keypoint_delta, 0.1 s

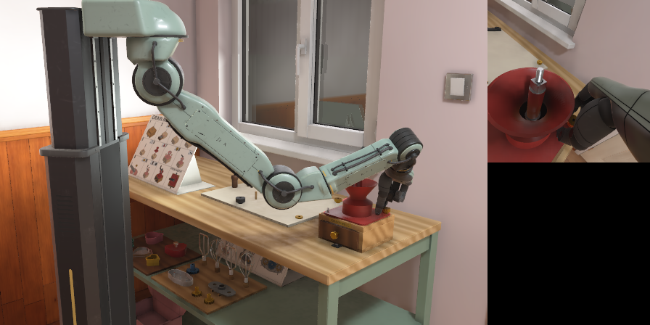R 412 469 1405, -22 97 11, 47 1 88, 13, tips 22 35 148, 21 83 150, 8 52 89, -13 49 79. Base. Camera 573, 0 23 97, 100 0 0

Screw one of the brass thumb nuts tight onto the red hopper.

R514500495497500495501501503t497497500i499498500m500500500r500500499 B500500500
